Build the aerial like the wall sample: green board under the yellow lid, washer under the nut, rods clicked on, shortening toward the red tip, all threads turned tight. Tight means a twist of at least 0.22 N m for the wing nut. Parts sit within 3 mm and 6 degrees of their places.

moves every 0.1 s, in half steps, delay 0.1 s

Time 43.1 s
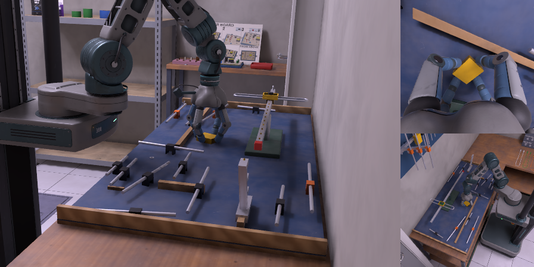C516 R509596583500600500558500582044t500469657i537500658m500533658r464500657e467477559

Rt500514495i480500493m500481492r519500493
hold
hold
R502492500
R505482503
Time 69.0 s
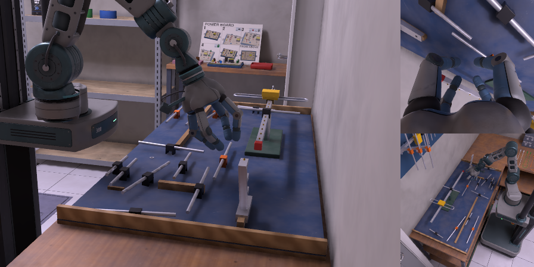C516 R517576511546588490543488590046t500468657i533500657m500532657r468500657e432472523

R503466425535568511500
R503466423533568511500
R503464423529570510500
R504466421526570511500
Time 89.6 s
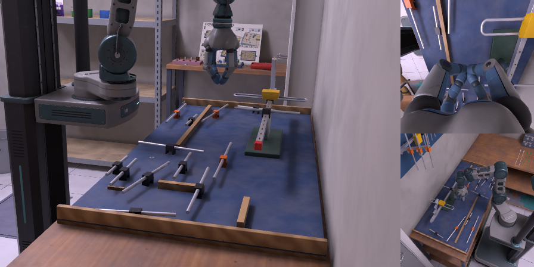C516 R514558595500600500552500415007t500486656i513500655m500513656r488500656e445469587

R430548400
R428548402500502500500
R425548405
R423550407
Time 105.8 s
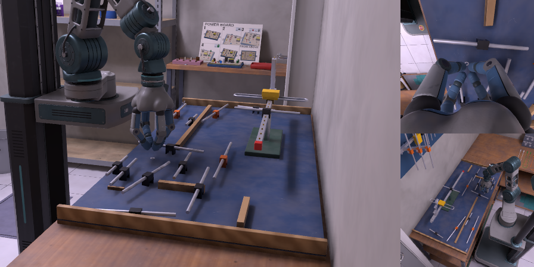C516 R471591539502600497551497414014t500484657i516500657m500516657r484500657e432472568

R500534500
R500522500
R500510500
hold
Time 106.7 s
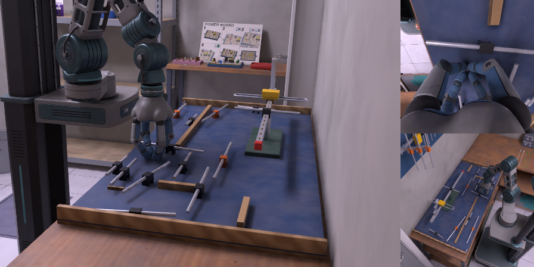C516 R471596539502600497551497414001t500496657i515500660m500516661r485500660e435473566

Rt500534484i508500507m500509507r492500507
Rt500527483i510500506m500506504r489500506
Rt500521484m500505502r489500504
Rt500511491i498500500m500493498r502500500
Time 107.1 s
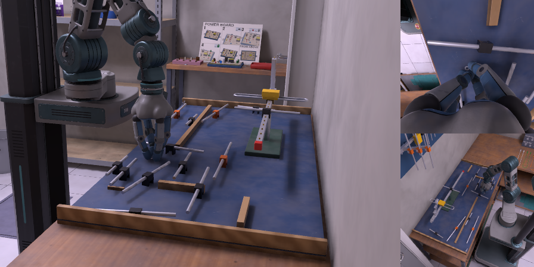C516 R471594540503600496551496414000t500512654i515500665m500522666r486500665e434472567

Rt500504494i456500470m500449467r546500468
Rt500488502i436500401m500431400r565500400
R498520502502500502500t500478505i460500361m500455358r539500358
Rt500475507i472500355m500467352r528500352
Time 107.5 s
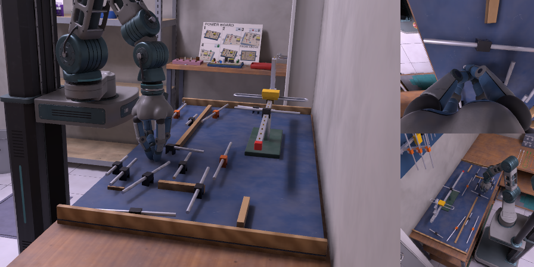C516 R472595538504600495551494414000t500511649i507500661m500517663r493500661e434473567

Rt500476508i469500359m500467354
Rt500478508m500469356r526500354
Rt500478510i471500362r524500355
Rt500477512i472500363m500471359
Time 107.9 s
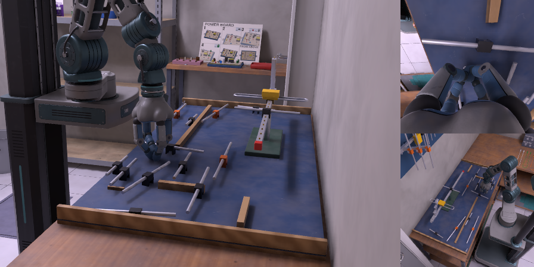C516 R472596539503600496551495414000t500508641i506500656m500514657r494500656e435473566

Ri473500364r522500358
Rt500477515i474500365m500473361
R498506502t500475516i475500366m500474362r521500360
R500510502t500475517r520500360
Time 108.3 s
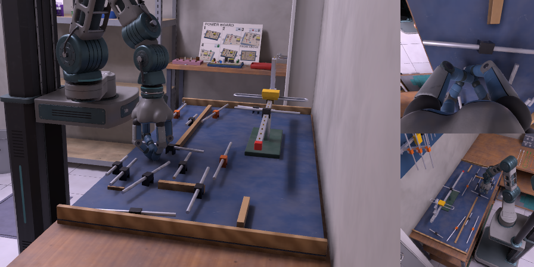C516 R471597539502600496551496414000t500506638i506500653m500512654r494500653e435473566

R500510502i476500367m500475363
Ri477500367m500476364r517500359
R498506502r516500359
Rt500475518i478500368
R498504502r515500360
hold
Rm500477365r515500360
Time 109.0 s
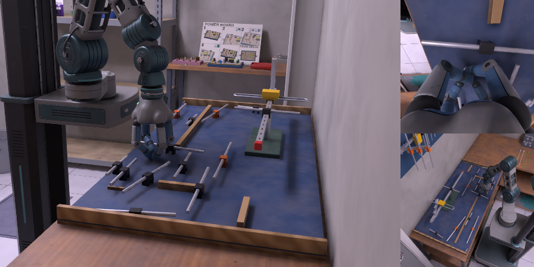C516 R471598539503600496551495414000t500505636i507500651m500512652r493500651e436473565

hold
R499500504m500477365
R499494504
R500482500504500503500
R500470498507500504500r519500363
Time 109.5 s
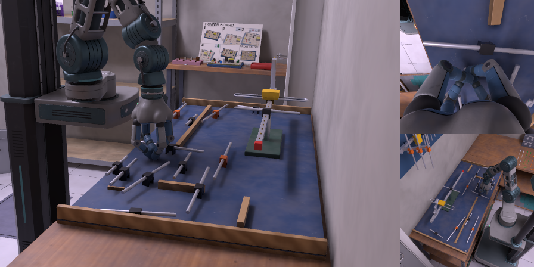C516 R471597539502600497551496414000t500505636i507500651m500511652r493500651e436473566

R500464498m500477364
R500462500
R500472500502500502500
R500488500
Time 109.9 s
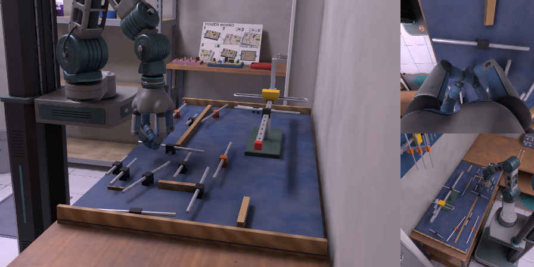C516 R471589539501600500551499414000t500505636i507500651m500511652r493500651e431471568

hold
Ri477500369
hold
R505496505500498500500r520500363
R511492515500496500500
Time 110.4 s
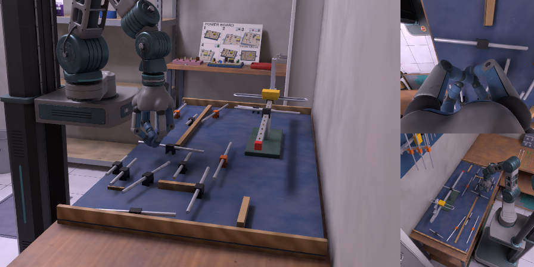C516 R471588539500600501551501414000t500505636i507500651m500511652r493500651e431471569

R524482531500488500500
R537470550500480500500e491496523
R550458567500474500500
R559452581500470500500
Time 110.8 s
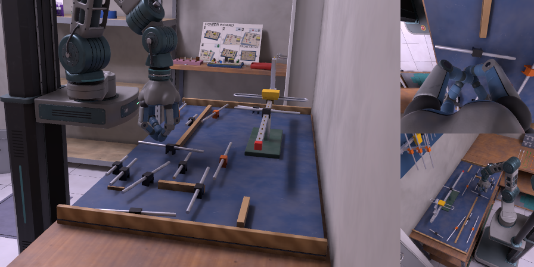C516 R477583547500600500560500420000t500505636i507500651m500511652r493500651e429470574

R567452591500468500500
R567452593500468500500i476500369
R565452593502468500500
R567454593502468500500
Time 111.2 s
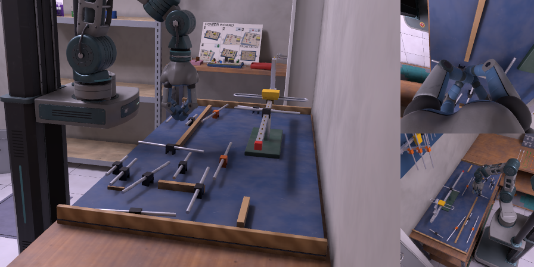C516 R491573566500600500577500436000t500505636i507500651m500511652r493500651e432469580

R569456595500468500500m500476363
R566458597500468500500
R564462597502468500500r521500363
R566464597502470500500
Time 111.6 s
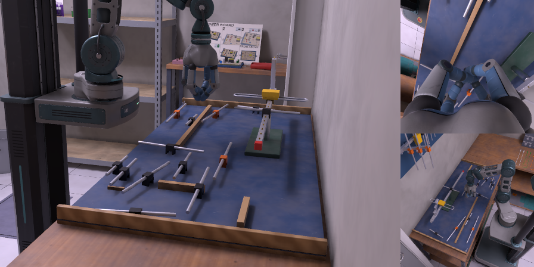C516 R505563587500600500590500456000t500505636i507500651m500511652r493500651e441469585

R566466599500470500500
R565468601500470500500
R565472601500470500500
R567474601502470498500
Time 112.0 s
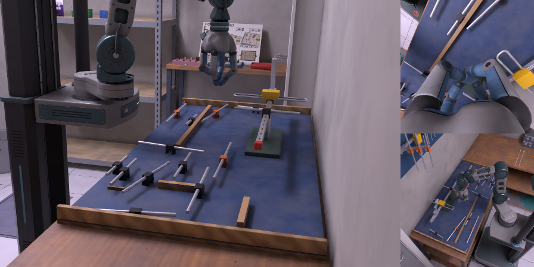C516 R519556608500600500597500477000t500505635i507500651m500511652r493500651e454470593

R567476601502470498500
R567480601500470500500
R572484600500470500500e578526558
R574488598500468498500
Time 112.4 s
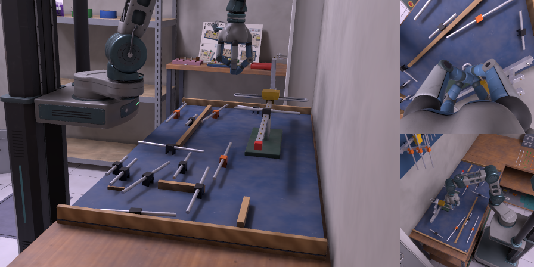C516 R534551630499600500600501499000t500505635i507500651m500511652r493500651e471474605

R577494593500466498500
R584502590500464498500
R591514577500460498500
R594526558500456498500
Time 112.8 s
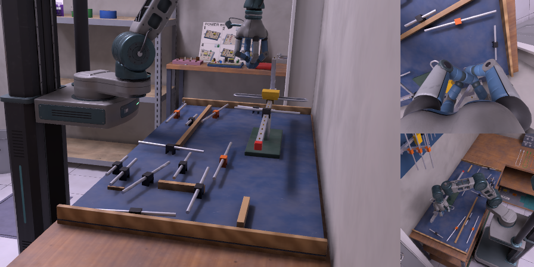C516 R549550647499600500598501521000t500505635i507500651m500511652r493500651e484480616

R587540534500460498500i475500369
R577552513500466498500
R555548499501476496500
R530538494501486496500
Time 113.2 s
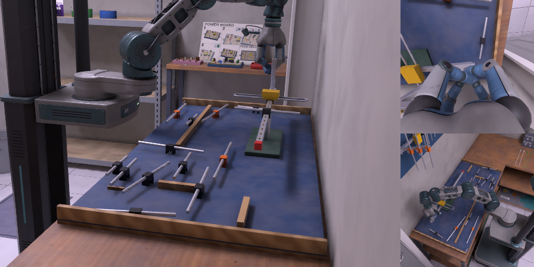C516 R567558656499600500587501549000t500505635i507500651m500511652r493500651e501493628

R511522494500494498500
hold
hold
hold
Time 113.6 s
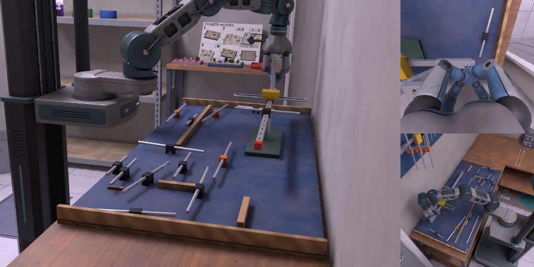C516 R571563655500600500584500555000t500505635i507500651m500511652r493500651e504496628

hold
hold
R500504500
R500508498
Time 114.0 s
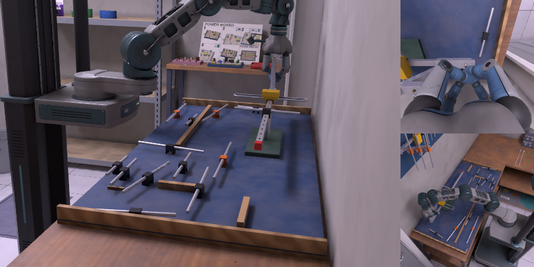C516 R571563655500600500584500554000t500505635i507500651m500511652r493500651e504496628

R500510498
R500510500
R500510500
R500512500
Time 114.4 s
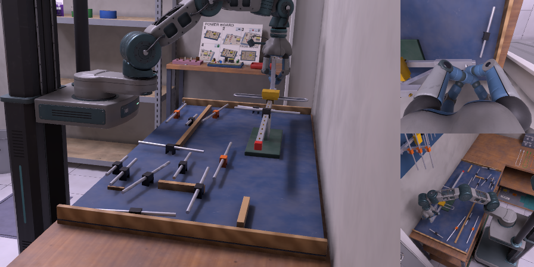C516 R571565655500600500584500554000t500505635i507500651m500511652r493500651e504496628

R500512500
R500508500
R500504500
hold
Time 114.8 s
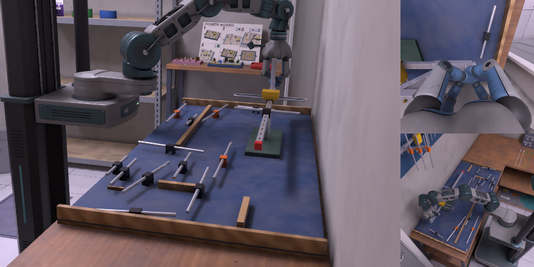C516 R571567655500600500584500554000t500505635i507500651m500511652r493500651e504497628

hold
Ri471500373m500472367r526500367
Rt500470521i461500393m500457390r536500386
Rt500441527i457500444m500452440r546500437
Rt500420525i488500492m500481489r519500486
Rt500404521i545500515m500537514r465500514
Rt500403520i580500510m500586505r416500509
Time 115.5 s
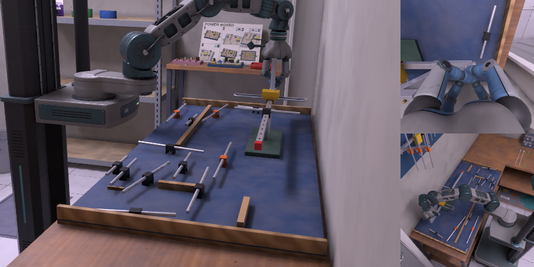C516 R571567655500600500584500554000t500500639i510500653m500512653r491500653e504497628

Rt500433499i572500505m500585502
Rt500480494i551500493r445500494
Rt500494498i525500492m500519493r475500491
Rt500499500r489500495
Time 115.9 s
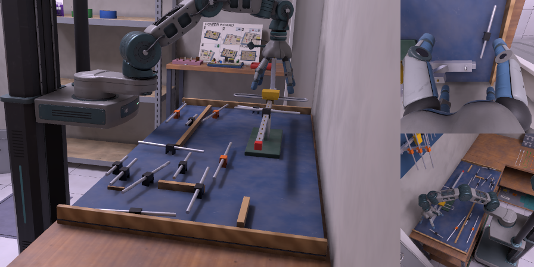C516 R571567655500600500584500554160t500403655i590500660m500596658r409500660e504497628

R498496500t500501501i505500498m500500499r496500497
R498492500t500506501i496500499m500494500r504500499
R500488500t500514501i488500500m500487500r512500500
R500484500t500513501r511500500
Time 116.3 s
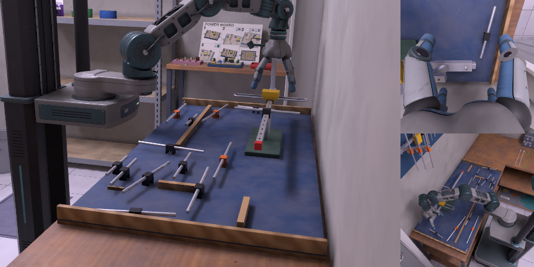C516 R571566655500600500584500554160t500411657i589500658m500590658r410500658e504496628

R497484504500498500500t500512500i490500499m500491499r510500499
R493486507500494498500t500512500i490500499m500491499r509500499
R487488514500488500500t500512500i490500500m500490500r510500500
R480488516500484500500t500512500i489500500m500489500r511500500e490496500
